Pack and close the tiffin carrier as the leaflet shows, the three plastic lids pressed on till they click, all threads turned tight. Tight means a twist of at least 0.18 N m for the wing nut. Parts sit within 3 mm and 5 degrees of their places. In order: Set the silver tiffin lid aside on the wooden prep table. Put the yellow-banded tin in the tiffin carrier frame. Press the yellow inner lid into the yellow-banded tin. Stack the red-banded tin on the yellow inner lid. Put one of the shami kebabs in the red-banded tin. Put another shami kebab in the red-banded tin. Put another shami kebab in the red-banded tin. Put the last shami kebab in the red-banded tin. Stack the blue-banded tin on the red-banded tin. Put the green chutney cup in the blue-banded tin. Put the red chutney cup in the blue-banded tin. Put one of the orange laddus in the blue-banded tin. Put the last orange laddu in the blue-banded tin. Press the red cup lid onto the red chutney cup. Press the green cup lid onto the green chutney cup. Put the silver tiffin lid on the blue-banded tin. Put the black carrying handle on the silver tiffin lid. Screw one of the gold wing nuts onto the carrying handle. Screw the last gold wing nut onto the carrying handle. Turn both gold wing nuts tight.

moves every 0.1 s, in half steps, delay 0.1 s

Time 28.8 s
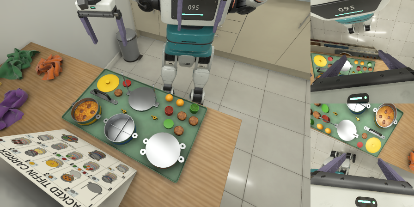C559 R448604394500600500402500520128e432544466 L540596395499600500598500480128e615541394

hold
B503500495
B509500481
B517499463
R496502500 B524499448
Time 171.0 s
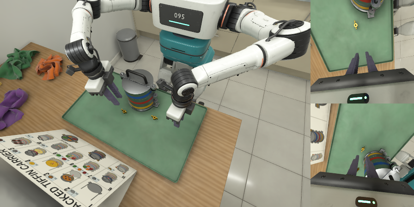C559 R454640341516599497519500598026e432574417 L519649317500600500552500586026e590571339

R500584500e490536498
R500566500
R500544500
R500520500
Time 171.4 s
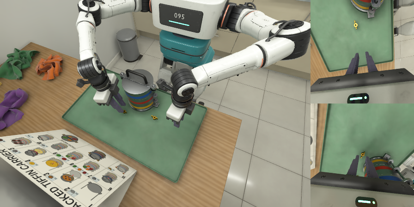C559 R454656341516599497519500598026e430582416 L519650317500600500552500586026e590571339

hold
hold
hold
R500506500500496500500
R500514502500494500500
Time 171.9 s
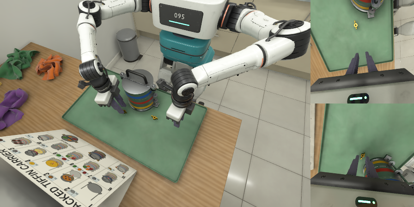C559 R454658341516599497518500598026e430583416 L519649317500600500552500586026e590571339

R500526502500494500500
R500532500
R500528500500498500500
R500518500
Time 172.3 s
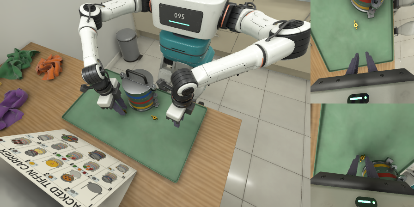C559 R454662341516599497515500599026e429586416 L519649317500600500552500586026e590571339

R500508500
hold
hold
R500500500500500500474
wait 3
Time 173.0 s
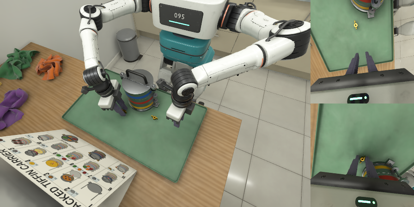C559 R454665341516599497514500599026e429587416 L519649317500600500552500586026e590571339

hold
hold
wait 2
R500486500
R500466500
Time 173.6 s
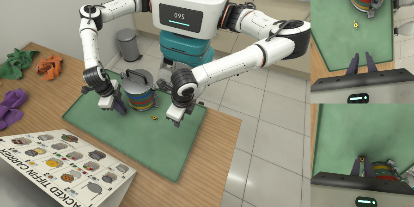C559 R454665341516599497514500599014e429587416 L519649317500600500552500586026e590571339

R500432500
R500404500
R500386502502498500500
R502378506502492500500
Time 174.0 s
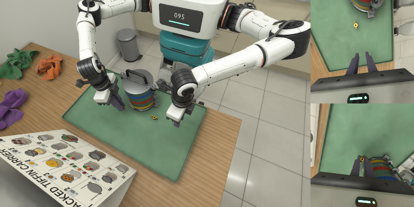C559 R454651341516599497515500599014e430581417 L519649317500600500552500586026e590571339

R504376516500472500500e520444505
R507380530500450500500e520446507
R509402546500430500500e512460508
R509426554502416500500e508472510
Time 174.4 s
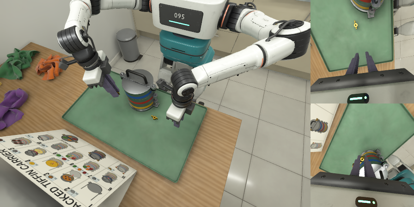C559 R455625344516599501494500600014e434570418 L519649317500600500552500586026e590571339

R506444558502410500500
R508454558502410500500
R508468556502412500500e499472522
R507486550500418500500e499464528
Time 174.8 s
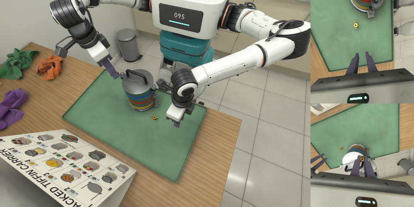C559 R457611357512599511435500576014e434565421 L519649317500600500552500586026e590571339

R505522538500438500500e489484522
R501552526502458500500e480512513
R500556512502478498500e482520506
R500540504
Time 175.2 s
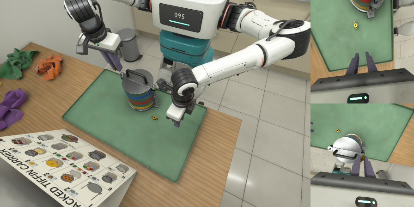C559 R458615365505599515407499537014e431561426 L519649317500600500552500586026e590571339

R502520502500498500500
hold
hold
hold
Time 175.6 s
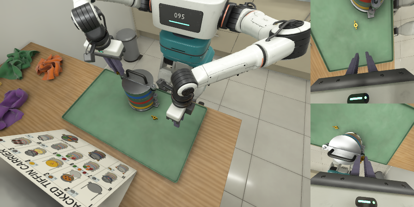C559 R458620366505599516406500533014e430563426 L519649317500600500552500586026e590571339

hold
R502500504
R502502508
R502502510
R502502510
R504504508
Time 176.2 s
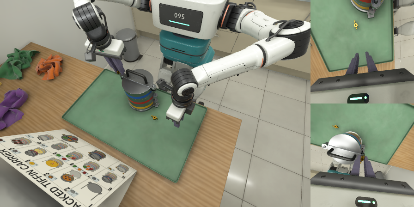C559 R458621367505599516406500533014e429563427 L519649317500600500552500586026e590571339

R502506506
R500508502
R500510500
R500510500
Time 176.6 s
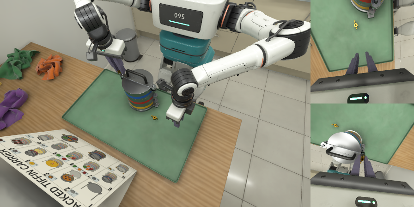C559 R459622369505599516406500533014e428564428 L519649317500600500552500586026e590571339

R500514500
R500510500
R500506500
hold
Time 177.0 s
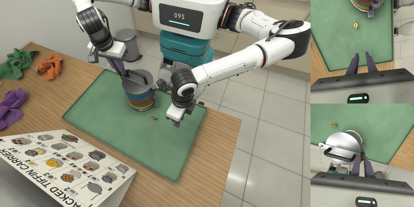C559 R459624369505599516406500533014e428565428 L519649317500600500552500586026e590571339

hold
R500502498500500500510 L490502504500502500500
R500500498498502500517 L476502511502504502500
R498496498488510496500 L455504523504508504500
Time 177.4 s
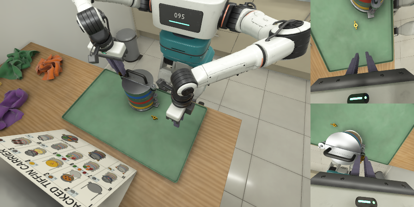C559 R459624369505599516406500533014e427565428 L519649317500600500552500586026e589571339

R496492500476518491500 L435508530504512506500
R496492502470522491500 L417508542504516508500
R496494502474522491500 L413510544506516508500
R498496500484514496500 L425518536506514506500
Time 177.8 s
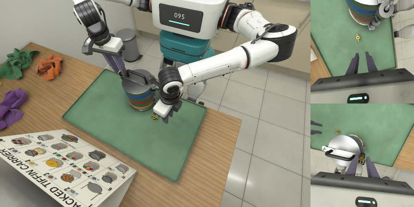C559 R458623369510599504409508541031e421565437 L507651323496600503558500582026e580573339

R500498500494504498500 L445526527504510506500
L470528515502506504500e476510503
L488526506
L496514500
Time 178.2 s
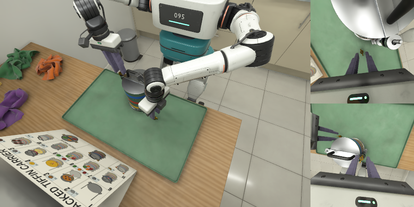C559 R458623369513599492413515547031e419566442 L493656330493600507565499576026e570577340

hold
L502500500
hold
L500502500
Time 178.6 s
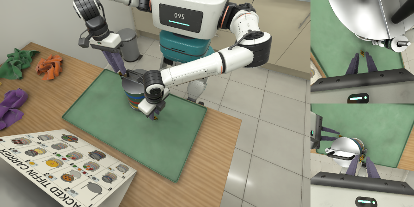C559 R458623369513599493413515547031e419566442 L492658330493599507566500576026e570577340

L498508500
L498516500500498500500
L498524500500496500500
L500530500
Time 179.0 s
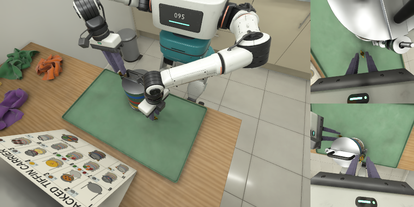C559 R458623369513599493413515547031e419566442 L492659331493599507565500576026e569578340

L500528500
L500518502
L500508502
hold
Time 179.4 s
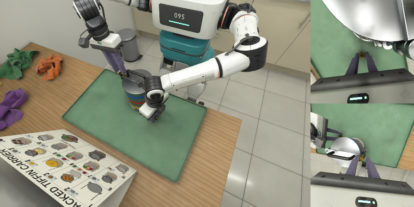C559 R458623369513599493413515547031e419566442 L492665331492599507564500577026e569581339

hold
L500500498500500500474
hold
L500500500
hold
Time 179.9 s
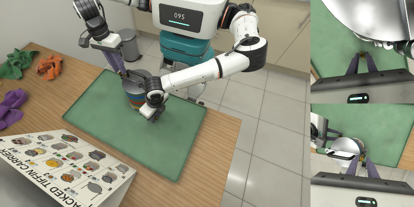C559 R458623369513599493413515547031e419566442 L492665330492599507564500577026e569581339

hold
hold
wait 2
L500484500
L500464500
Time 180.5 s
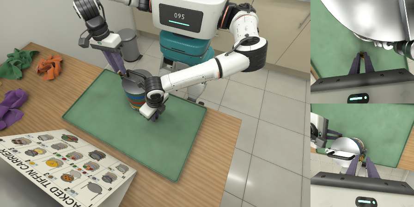C559 R458623369513599493413515547031e419566442 L492665331492599507564500577015e569581339

R500500500 L500432500
L500404500500498500500
L500382502500492500500
L502376510500482500500
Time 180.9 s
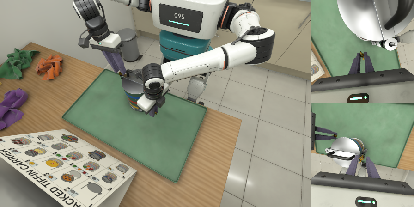C559 R458623369513599493413515547031e419566442 L492648331492599506563500578015e570575341

L505384522500458500500e511430526
L507400534500434498500
L509428542500418500500
L509454546500410500500
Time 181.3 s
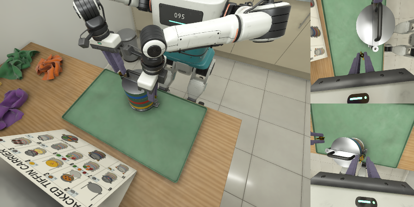C559 R458623369513599493413515547031e419566442 L493624336490599503531500595015e573561346

L511466546502406500500
L511472544502408500500e509448536
L509482540500420500500
L509494532500434500500
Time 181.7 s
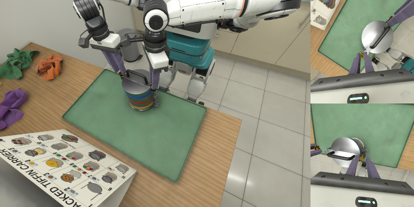C559 R458623369513599493413515547031e419566442 L495617346490599496464500593015e576549353

L505512520500458500500
L502524508502480500500
L500520502
hold
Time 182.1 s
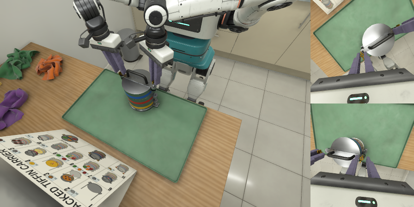C559 R458623369513599493413515547031e419566442 L496620350492599494441500580015e576545356

hold
hold
L498500500
L494502500
L490502500
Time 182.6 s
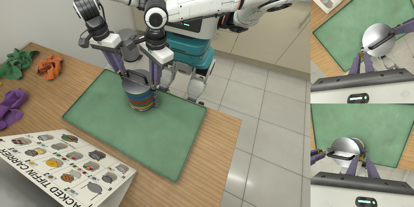C559 R458623369513599493413515547031e419566442 L496620350491599494441499580015e576546356

L488502498
L490504498
L496508500
L498512500
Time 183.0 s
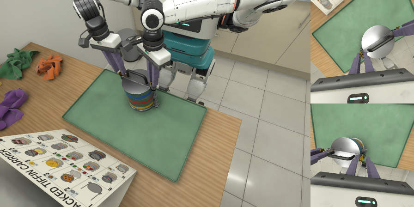C559 R458623369513599493413515547031e419566442 L494621349492599494441499581015e574546356

L500512500
L500512500
L500510500
L500508500
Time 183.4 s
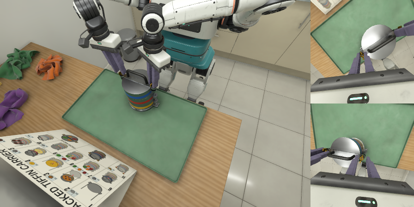C559 R458623369513599493413515547031e419566442 L494624350492599495441499580015e574547355

L500502500498500500500
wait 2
L500502500500500500510
L500502500500500500506
hold
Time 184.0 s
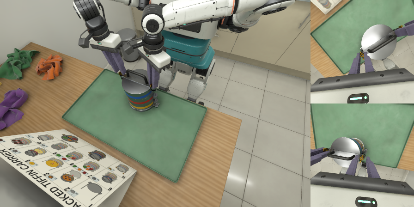C559 R458623369513599493413515547031e419566442 L494624350491599494441500581015e574547355

hold
hold
hold
L502496500506486500510
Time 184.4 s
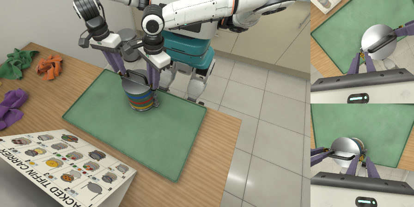C559 R458623369513599493413515547031e419566442 L494625350492599494441500581021e574547355

L504490498516464502500
L504490496522448505500
L504494496522444507500e518498496
L502496498516456504500
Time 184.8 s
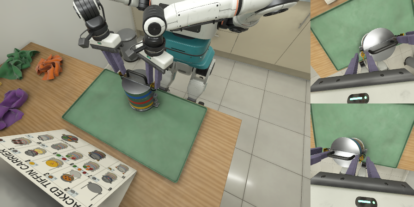C559 R458623369513599493413515547031e419566442 L494623349490600502424492564031e575548354

L500498500508478502500
L500500500
hold
hold
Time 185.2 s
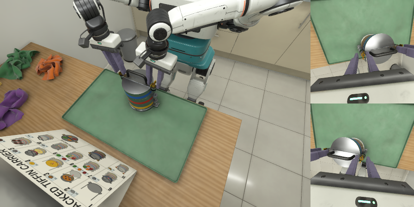C559 R458623369513599493413515547031e419566442 L494623349487599507413485547031e577547354

R488500484 L510500516
R477500469 L521500531
R471500479 L529500521
R466500499 L534500501
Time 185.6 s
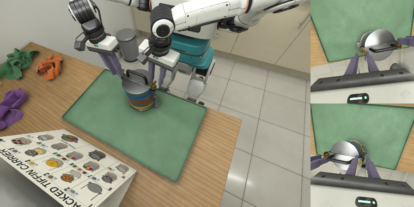C559 R455623365513599493413515547031e419567440 L498623353487599507413486547031e579546355

R466500515 L532500485
R471500525e489498528 L529500475
R491502536 L511500462
R509500542 L491500456500500500500
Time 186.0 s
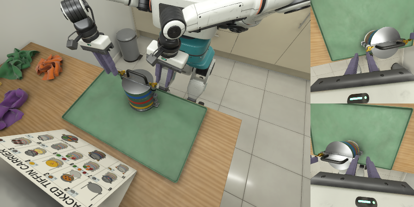C559 R448623369513599493413515547031e417568444 L504623349487599507413485547031e586546354

R523500543 L479502457
R529500539 L473500461
R535500521 L466500481
R536500501 L462500501
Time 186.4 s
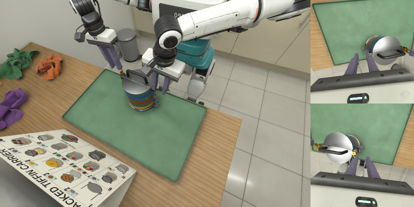C559 R453623377513599492413515547031e415568450 L499623341487599507413485547030e582550352

R534500485 L464500517
R529500475 L471500525
R513500464 L491500536
R493502456e515494468 L511502542e514480512
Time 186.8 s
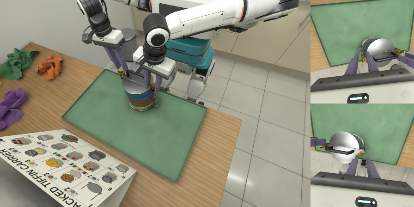C559 R459623373513599493413514547031e417566446 L493623345487599507413485547030e575550353

R479500455 L523500543
R469500463 L529500539
R466502481 L534500519
R464500499 L536500501
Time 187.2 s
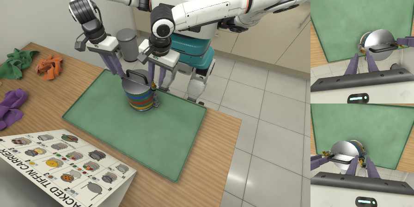C559 R455623365513599493413515547031e420566440 L497623353487599506413485547031e579546355

R466500515 L534502485
R471500527 L529502473
R489502536 L511500462
R509502542 L491500458
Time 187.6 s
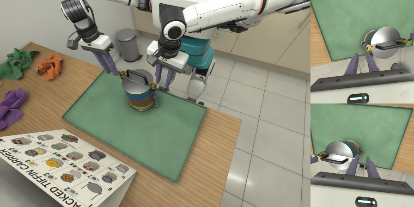C559 R449623369513599493413515547031e417568444 L504623349487599507413485547031e586546354

R521500543 L477500457
R527500539e497492524 L471500461
R534500519 L466500481
R538500501 L464500501
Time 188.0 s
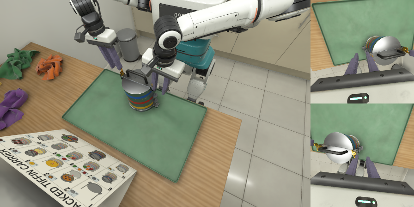C559 R453623377513599492413515547031e415568450 L499623341487599507413485547030e582550351

R536500485 L464500515
R529500475 L471500525
R511500464 L489500536e496484512
R491500458 L509500542e514480512
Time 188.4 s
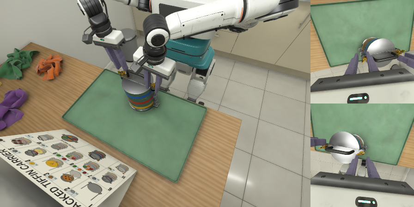C559 R459623373513599493413515547031e417566446 L493623345487599507413485547030e575550353

R479500457 L523500543e526482511
R471500461 L529500539
R466500481 L534500519
R464500499 L536500501
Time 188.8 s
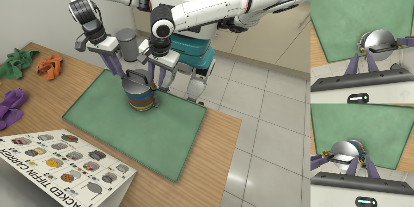C559 R455623365513599493413515547031e420567440 L497623353487599507413485547031e579546355

R464502515 L534500485
R471502525 L529500475
R489502536 L511502462
R509500542 L491502456
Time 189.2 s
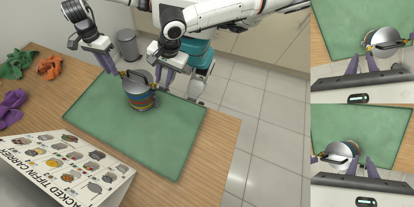C559 R449623369513599493413515547031e417568444 L504623349487599507413485547031e586546354

R521500543e493492532 L479502457
R529500539 L471500461
R535498521 L466500481
R538498501 L464500499
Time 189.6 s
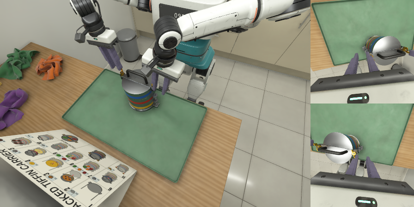C559 R453623377513599492413515548031e415568450 L499623341487599507413485547030e582550352

R534500485 L466500515
R529500475 L471500525
R511500462 L489500536
R491500456 L509500542
